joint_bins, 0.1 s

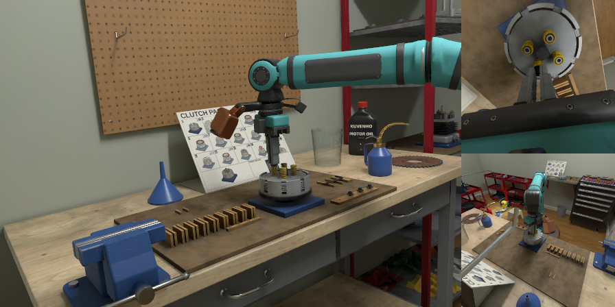R joints -19 8 82 0 90 -52, 703 220 142, 0 0 -100, -94 33 0, 8. Camera 3 968 361, 75 -64 -19, -66 -75 -8

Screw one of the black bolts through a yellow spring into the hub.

128 128 128 128 128 170 0
